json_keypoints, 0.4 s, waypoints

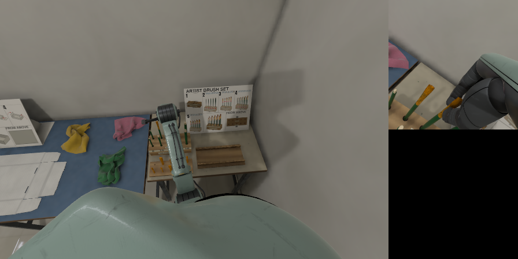R 409 505 984, 1 7 -100, 69 73 6, 0, tips 19 43 149, 22 68 150, 8 54 79, -13 50 70. Base. Head 40 54. Camera 86 47 1677, 45 37 -81, 64 -77 0
{"arm": {"points": [407.8, 496.8, 1103.3, 401.8, 498.1, 983.1, 415.5, 512.6, 984.2], "thumb": [19.5, 43.4, 148.7], "index": [22.1, 67.7, 150.5], "middle": [8.3, 53.6, 78.8], "ring": [-13.3, 50.1, 70.5]}, "base": [0.0, 0.0, 0.000], "head": [0.692, 0.951]}

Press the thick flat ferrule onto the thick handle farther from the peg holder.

{"arm": {"points": [407.8, 496.9, 1103.8, 399.2, 495.4, 983.3, 418.2, 515.6, 984.9], "thumb": [19.5, 36.3, 148.2], "index": [20.6, 75.3, 149.9], "middle": [8.3, 52.6, 83.5], "ring": [-13.3, 48.4, 77.9]}, "base": [0.1, -0.1, 0.000], "head": [0.690, 0.951]}
